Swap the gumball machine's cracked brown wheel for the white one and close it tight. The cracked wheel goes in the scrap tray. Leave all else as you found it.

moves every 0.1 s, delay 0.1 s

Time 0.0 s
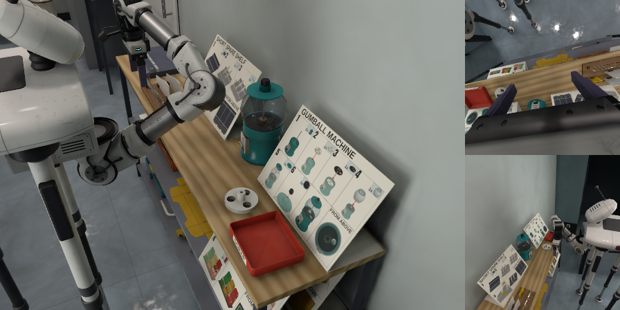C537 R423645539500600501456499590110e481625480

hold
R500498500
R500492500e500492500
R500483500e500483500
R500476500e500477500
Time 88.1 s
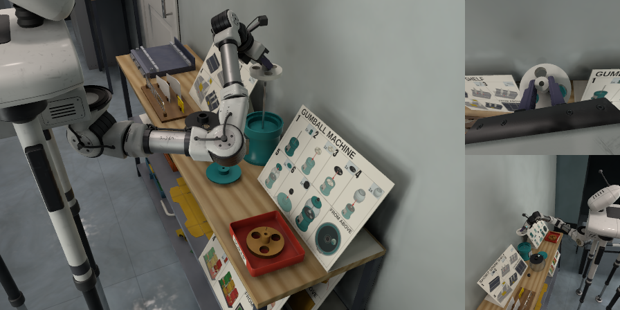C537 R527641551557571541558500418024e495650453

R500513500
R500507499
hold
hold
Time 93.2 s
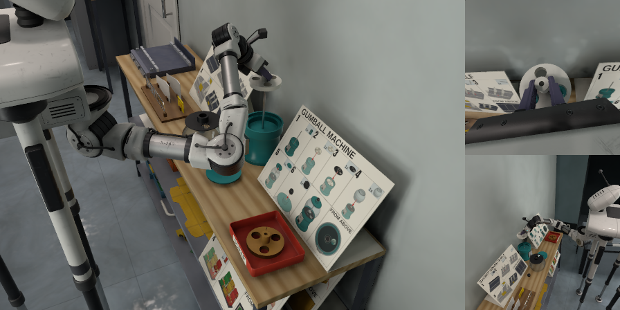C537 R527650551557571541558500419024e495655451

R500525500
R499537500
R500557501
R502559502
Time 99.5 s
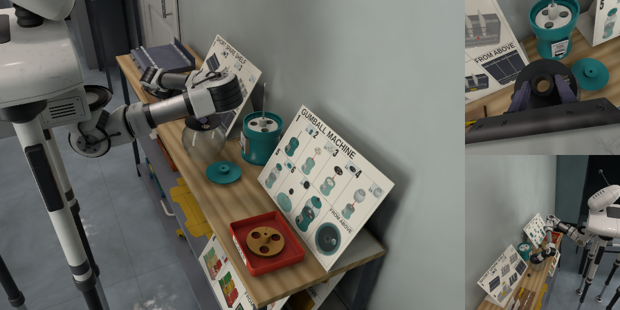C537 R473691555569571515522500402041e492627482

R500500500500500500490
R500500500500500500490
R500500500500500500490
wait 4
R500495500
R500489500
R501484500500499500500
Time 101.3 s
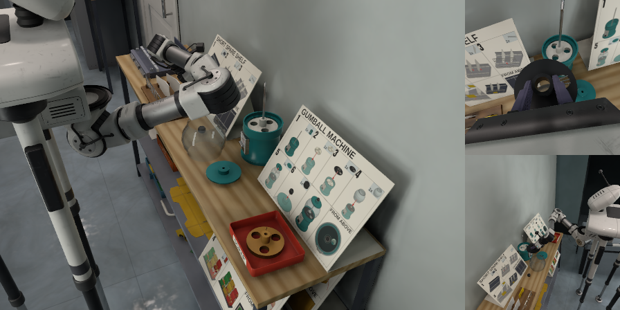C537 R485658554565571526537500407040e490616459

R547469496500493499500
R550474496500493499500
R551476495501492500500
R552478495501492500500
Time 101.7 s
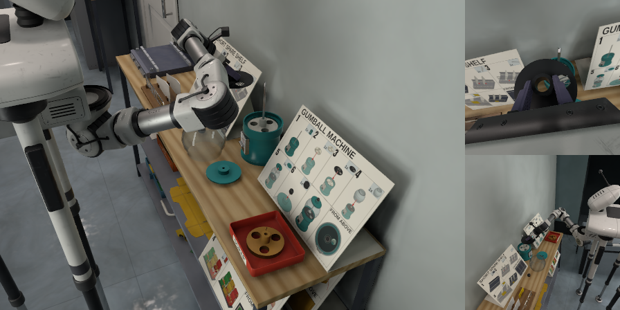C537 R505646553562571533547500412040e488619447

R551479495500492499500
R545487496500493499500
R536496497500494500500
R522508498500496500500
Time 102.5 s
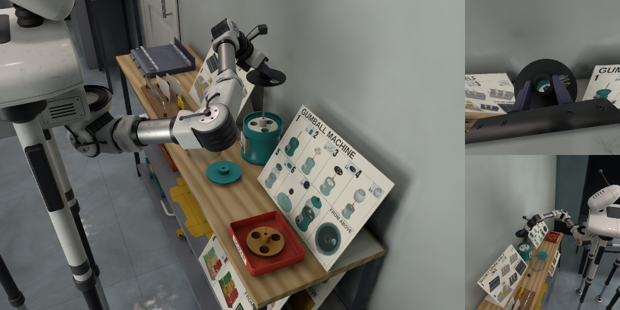C537 R527646551558570541558500418040e489628440

R500503500
hold
hold
R500506500
R500514500
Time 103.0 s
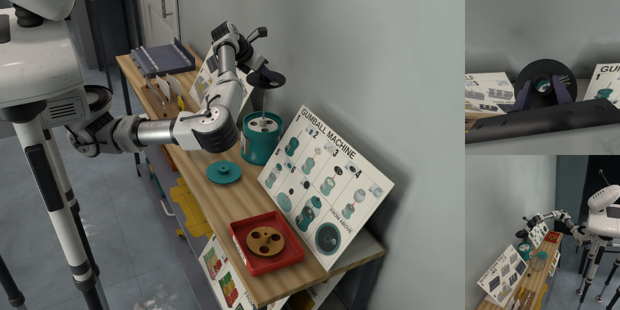C537 R527647551558570541558500418040e489628440

R500528500
R499539500
R499548500
R499551500
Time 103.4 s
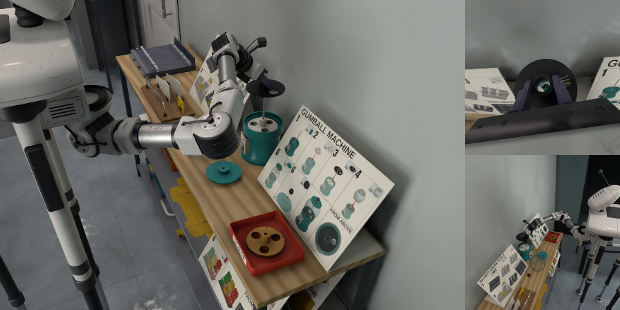C537 R527659551558570541558500418040e490635438

R499550500
R500544500
R499533500500499501500
R499522500
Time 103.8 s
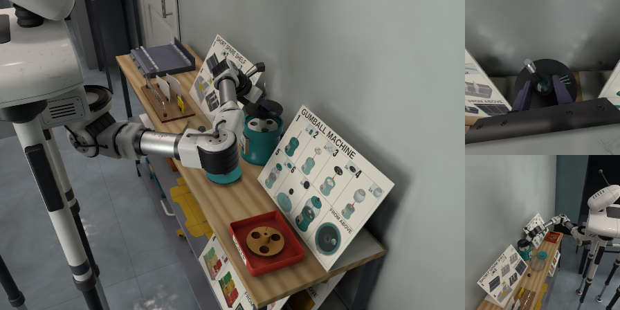C537 R527680551558571541558500418040e491645437

R500513500500500500500
R500509500
R500506500
R500504500
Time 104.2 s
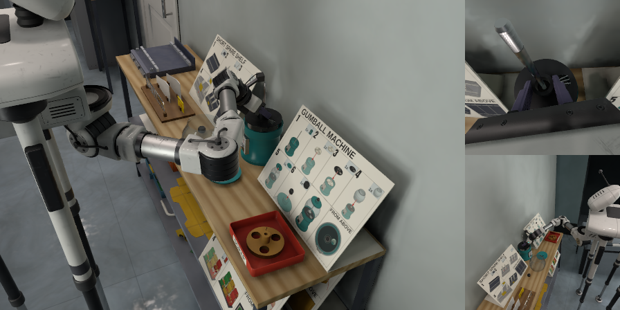C537 R527684551558571541558500418040e491648437

R500503500
R500503500
R500504500
R500504500
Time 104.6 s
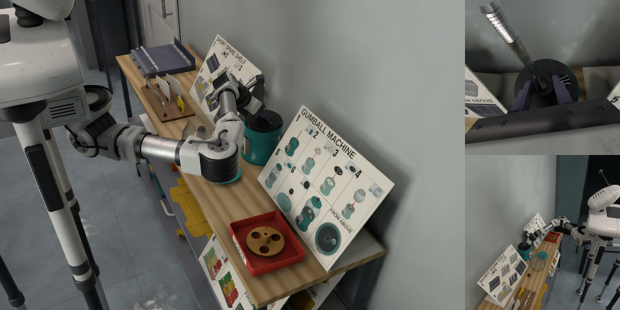C537 R527686551558571541558500418040e491649437

R500503500
hold
hold
hold
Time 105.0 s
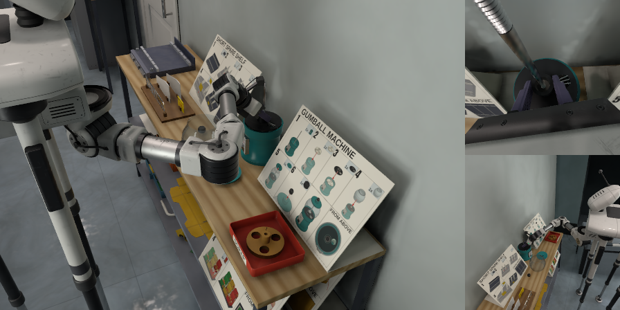C537 R527687551558571541558500418040e491649437

R500504500
R500509500
R499512500
R499511500
R500507500
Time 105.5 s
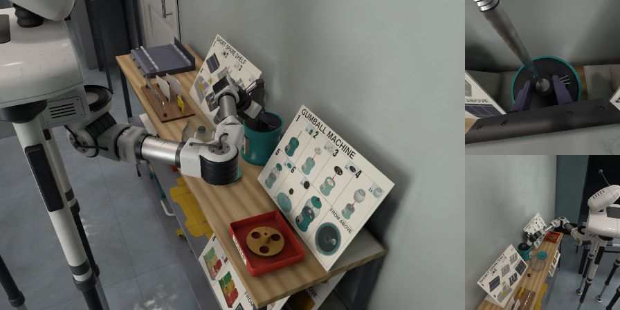C537 R527691551558570541558500418040e491652437

hold
hold
R500504500500500501522
hold
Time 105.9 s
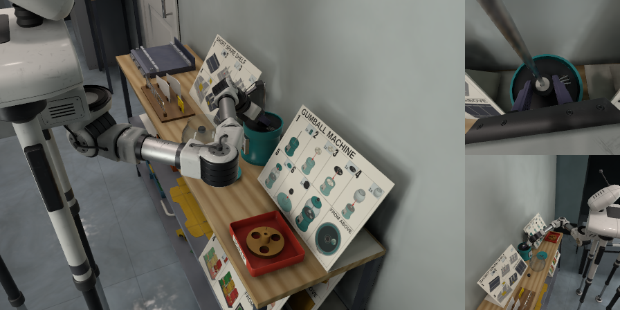C537 R527691551558570541558500418040e491652437

hold
hold
hold
hold
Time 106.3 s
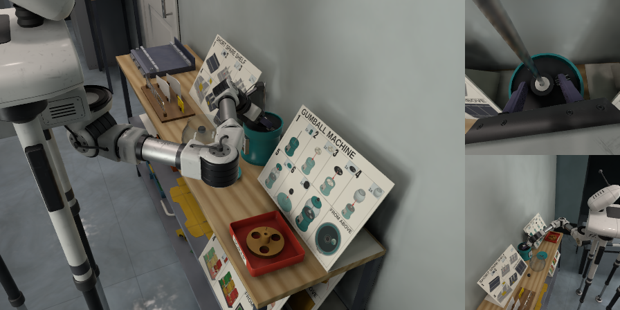C537 R527692551558571541558500418062e491652437

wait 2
R499493499
R498487498
R495486496498499501500
R491489494496498503500
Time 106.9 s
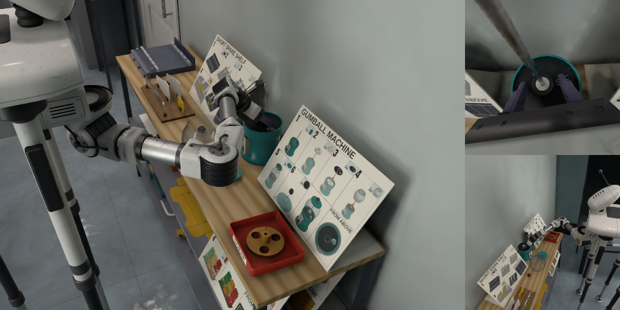C537 R526688551557571541558500418062e491650437

R485490492494496505500
R479490491493495507500
R469490494491494509500
R461490498489493511512
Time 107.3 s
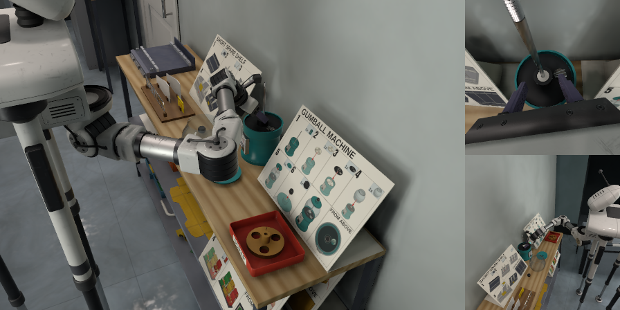C537 R517684547548580537563498423062e490643436

R457492503488492512500
R456493506488492512500
R456493508488492512500
R455493508487492512500
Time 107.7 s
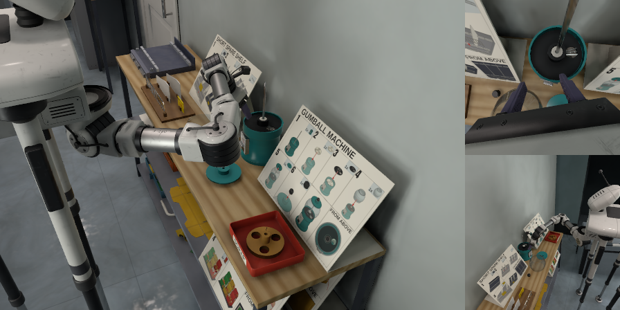C537 R499681549530592527572496431074e492636444

R456493508487492512500
R456493507488492512500
R457495507488492511500
R459499506488493511500
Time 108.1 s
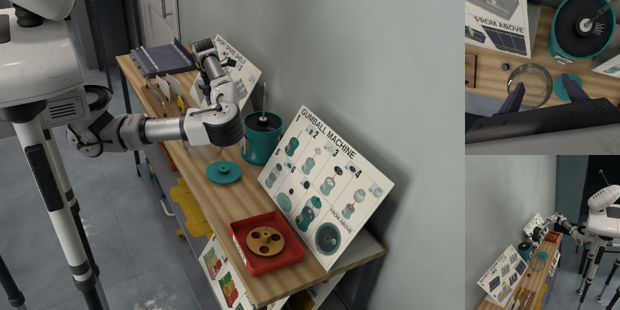C537 R483678551514598514579497439074e494631457

R469510504490494510500
R481518502492495508500
R492520500495496505500
R497517500497498503500
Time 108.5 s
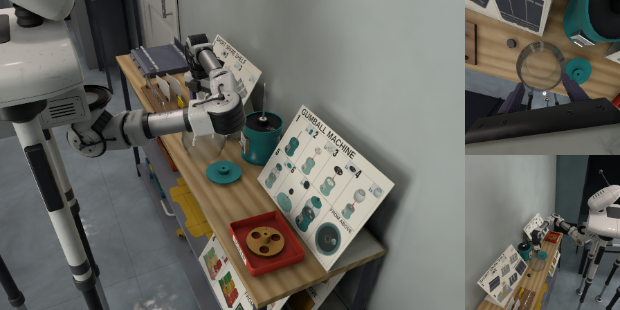C537 R472684553501600501585500447074e495633466

R499515500
R500514500
R500510500
R500504500
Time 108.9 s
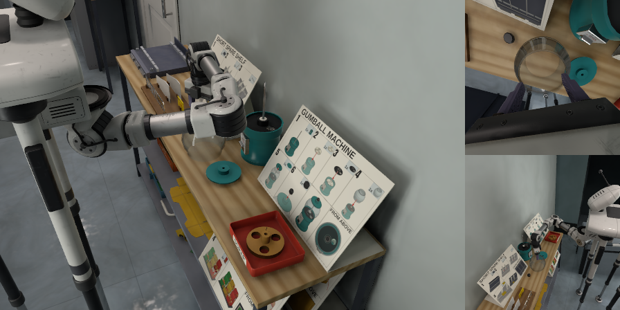C537 R472689553500600500585500447074e495636466

hold
hold
R500504500
R500509500
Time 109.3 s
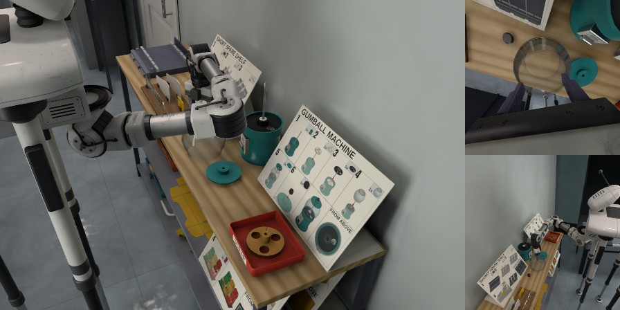C537 R472690553500600500585500447074e495636466

R500515500
R500518500
R500517499
R500512500500500500516
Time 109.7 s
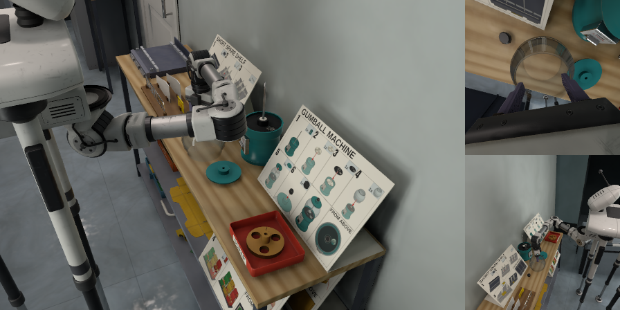C537 R472697553500600500585500447074e496639466

R500507500
hold
hold
hold
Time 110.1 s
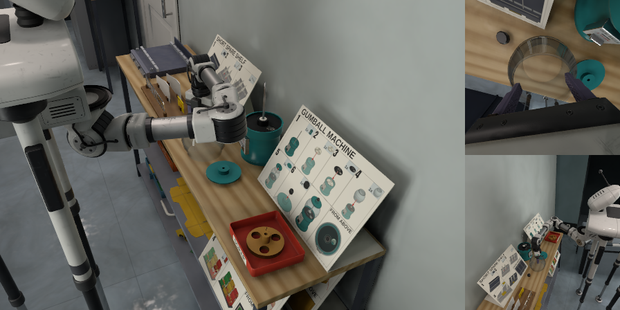C537 R472698553500600500585500447088e496640466

hold
R500499500
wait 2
R500494500
R500488500500500500506
R500483500500499500500
R500479500e499493500
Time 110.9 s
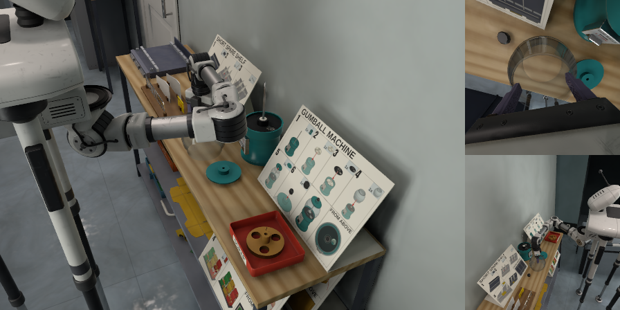C537 R472695553500600500585500447088e496638466

R501467500500497500500e498487500
R502455500500496500500e497482501
R504446500500496500500
R505443501500496500500
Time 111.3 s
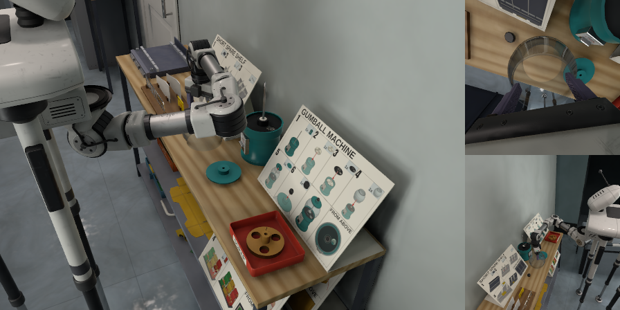C537 R472677552500600500588500452089e495631466

R507442501500495500500
R510442500500495500500
R514443499500495500500
R517444499500495500500
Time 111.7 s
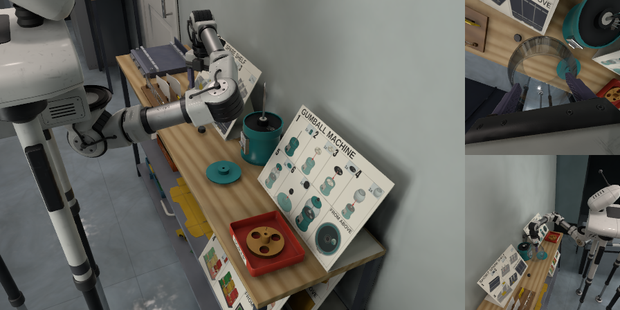C537 R476657552500600500590500457089e492621468

R522446499500495500500
R526448499500495499500
R533452499500495499500
R538458499500495500500
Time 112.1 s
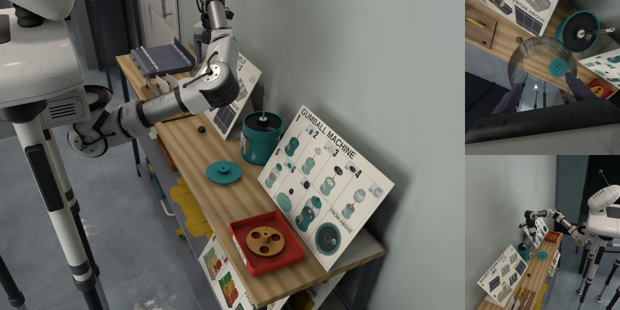C537 R485635552500600500593500464089e488612471

R543467498501496500500e490481508
R543476497501496499500e489479506
R535484497500497499500e490483504
R526491498500498499500e494490506
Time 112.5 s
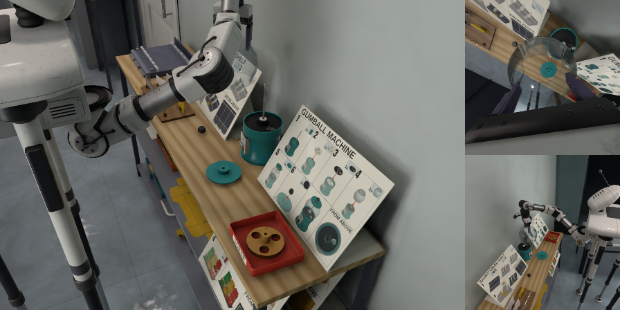C537 R503621551499600500596501471089e484605474

R523497499500498499500e497496506
R526502499500498499500e500500506
R533514498500497500500e504507506
R537528498500496500500
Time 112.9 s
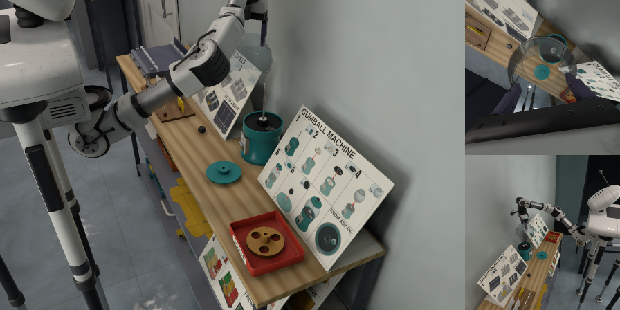C537 R514623551500600500597500474089e484605476

R532543498500496500500
R522550499500495499500
R513554499500495500500
R507551499500495500500
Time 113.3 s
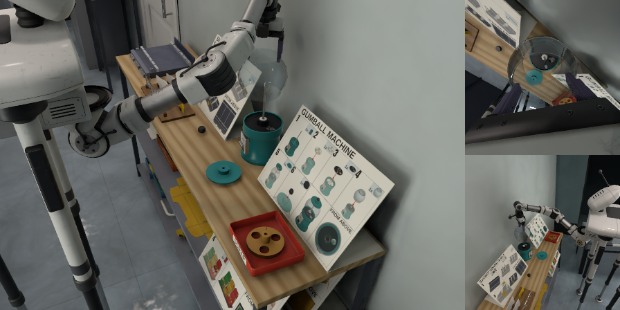C537 R524639550500600500598500480089e489615473

R503541500500497500500
R500528500500498500500
R499518500
R500513500
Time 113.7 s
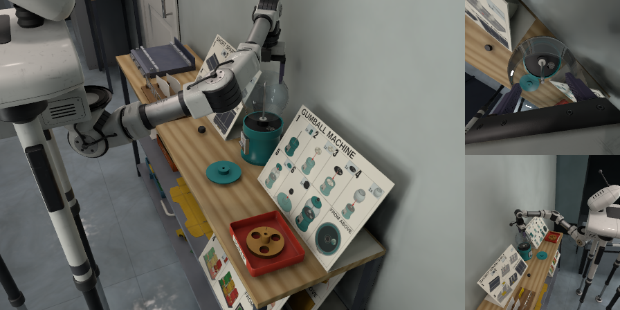C537 R525655550500600500599500484089e492621470

R500507500
hold
hold
R500501500
R500505500
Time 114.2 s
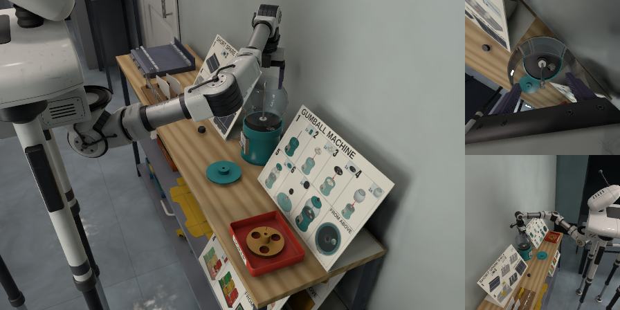C537 R525658550500600500599500484089e492622470

R501507500
R501506500
R500506500
R500507500
